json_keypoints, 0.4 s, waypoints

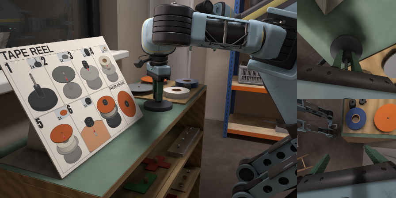R 398 -295 170, -9 34 -94, 97 26 0, 110. L 451 210 42, 0 0 -100, 69 -72 0, 24. Base. Camera 101 1162 339, 36 -89 -29, -93 -38 1
{"right": {"points": [409.0, -335.2, 282.5, 335.3, -311.4, 170.2, 460.9, -277.9, 170.1]}, "left": {"points": [451.8, 210.0, 162.1, 466.6, 194.6, 42.0, 436.4, 226.0, 42.2]}, "base": [0.0, 0.0, 0.000]}

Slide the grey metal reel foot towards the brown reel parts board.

{"right": {"points": [427.7, -310.3, 273.5, 367.5, -282.8, 161.1, 466.1, -256.5, 161.1]}, "left": {"points": [450.3, 209.5, 164.0, 479.1, 179.8, 43.9, 421.4, 240.3, 44.2]}, "base": [0.1, -0.4, 0.000]}
